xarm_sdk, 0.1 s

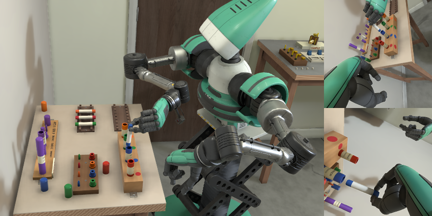R 526 126 183, 92 -28 -27, 30 96 1, 3, tips 15 34 124, 16 59 125, 7 44 66, -10 41 59, -21 40 53. L 526 422 187, 18 3 -98, -23 97 -1, 14, tips 15 -26 125, 15 -67 126, 6 -43 74, -10 -40 66, -22 -39 59. Base. Camera 956 1001 843, -45 -73 -51, -88 47 9
right.set_servo_cartesian([525.6, 126.1, 183.0, 177.8, 74.3, 160.7])
right.set_gripper_position(25)
right.move_thumb(15.5, 33.8, 123.6)
right.move_index(16.0, 59.3, 125.2)
right.move_middle(6.7, 44.1, 66.3)
right.move_ring(-9.9, 41.5, 59.1)
right.move_little(-21.3, 40.4, 53.2)
left.set_servo_cartesian([526.2, 421.9, 186.5, -179.4, 10.4, -166.8])
left.set_gripper_position(127)
left.move_thumb(15.0, -25.8, 124.6)
left.move_index(15.0, -67.1, 125.7)
left.move_middle(6.4, -43.3, 74.0)
left.move_ring(-10.3, -40.0, 66.1)
left.move_little(-21.7, -38.6, 59.3)
base.move(0.0, 0.0, 0.0)

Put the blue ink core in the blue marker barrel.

right.set_servo_cartesian([522.9, 127.2, 178.0, 177.3, 73.8, 160.3])
right.set_gripper_position(3)
right.move_thumb(15.6, 37.4, 122.6)
right.move_index(16.5, 55.2, 124.1)
right.move_middle(6.7, 44.1, 66.5)
right.move_ring(-10.0, 41.4, 59.3)
right.move_little(-20.9, 40.4, 53.2)
left.set_servo_cartesian([526.1, 421.9, 186.6, -179.4, 10.4, -166.8])
left.set_gripper_position(125)
left.move_thumb(14.4, -25.9, 124.2)
left.move_index(14.7, -67.5, 125.7)
left.move_middle(6.3, -43.5, 74.9)
left.move_ring(-10.4, -40.1, 66.3)
left.move_little(-21.4, -38.6, 59.3)
base.move(-0.1, -0.1, 0.0)
